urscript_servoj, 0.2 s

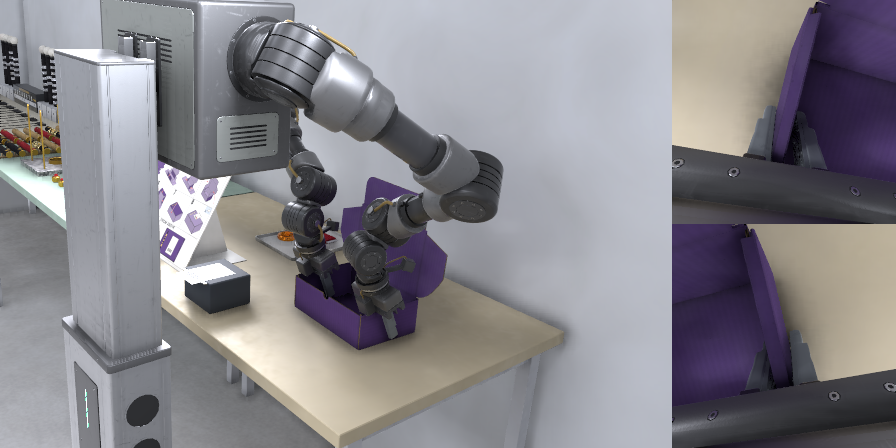R joints 59 22 -116 100 -49 -57 -17, 419 -169 26, 39 -5 -92, -8 -100 2, 15. L joints 65 4 -124 90 -51 -48 -8, 435 62 29, 38 -1 -92, -3 -100 0, 19. Torso joints 918. Base. Camera -568 -1089 716, 63 71 -32, 76 -65 6
servoj([1.0286, 0.3888, -2.0282, 1.7425, -0.8552, -0.9915, -0.2929]) # right
rq_move(221) # right
servoj([1.1292, 0.0698, -2.1602, 1.5747, -0.8958, -0.8303, -0.1396]) # left
rq_move(211) # left
set_torso([0.918])
set_base([0.000, 0.000, 0.0000])

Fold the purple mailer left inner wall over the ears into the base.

servoj([1.0198, 0.3860, -2.0552, 1.7395, -0.8000, -1.0372, -0.3215]) # right
servoj([1.0954, 0.0983, -2.1671, 1.5792, -0.8279, -0.9050, -0.2172]) # left
rq_move(217) # left
set_torso([0.916])
set_base([0.000, 0.000, -0.0003])
